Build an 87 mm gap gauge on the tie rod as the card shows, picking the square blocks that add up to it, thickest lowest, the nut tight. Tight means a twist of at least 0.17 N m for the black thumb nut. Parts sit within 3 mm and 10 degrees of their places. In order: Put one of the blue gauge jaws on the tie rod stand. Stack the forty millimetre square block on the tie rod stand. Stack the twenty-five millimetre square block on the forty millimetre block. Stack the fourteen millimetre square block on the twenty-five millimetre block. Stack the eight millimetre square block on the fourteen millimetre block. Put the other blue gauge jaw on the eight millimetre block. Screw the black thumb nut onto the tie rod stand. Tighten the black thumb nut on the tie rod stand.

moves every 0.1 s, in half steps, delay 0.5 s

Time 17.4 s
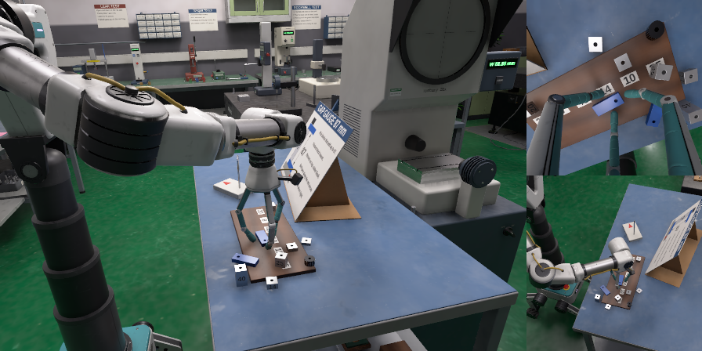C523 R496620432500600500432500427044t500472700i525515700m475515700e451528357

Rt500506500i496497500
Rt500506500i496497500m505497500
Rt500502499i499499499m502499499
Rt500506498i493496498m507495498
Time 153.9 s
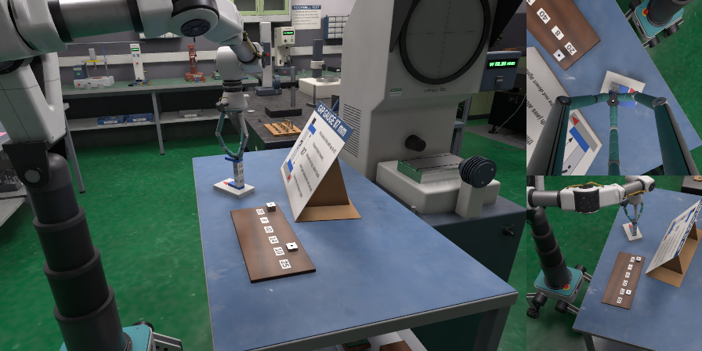C523 R475591512500600500442500582016t500483699i512506699m488506699e463486429

R500498500500544500500
hold
R500498500500516500500
Rt501522492i470492488
R498498500
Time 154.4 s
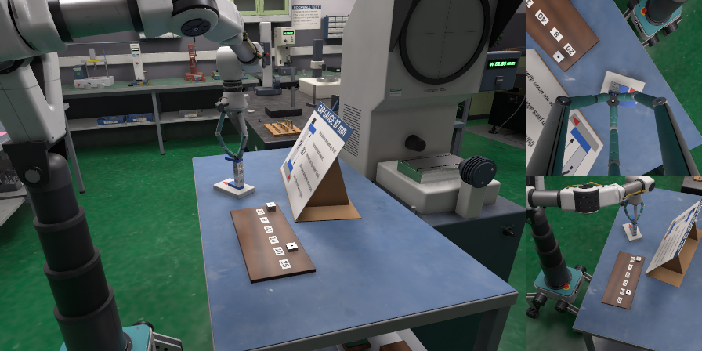C523 R475591512500600500448500586016t500483699i512505699m488507699e463486429

hold
Rt501517495i478493492m514486493
Rt500506499i492498498m504493498
Rt500499500i501500500m499500500
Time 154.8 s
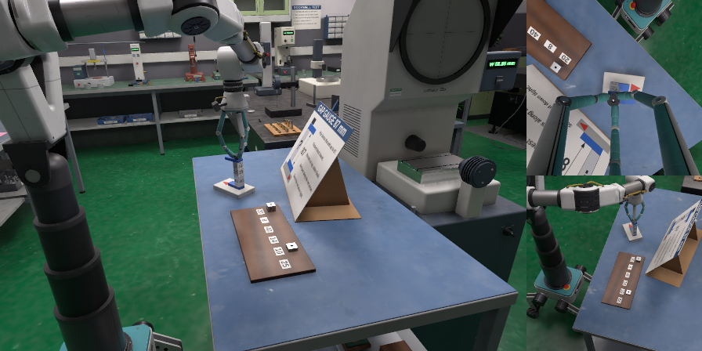C523 R475591512500600500460500592017t500483699i514504699m490509699e463486429

Rt500498500m498499500
Rt500498500i501501500m497499500
Rt500498500m497499500
Rt500494500i505504500m493502500
Rt500489500i509508500m486505500
Ri509508500
Ri505506500m493503500
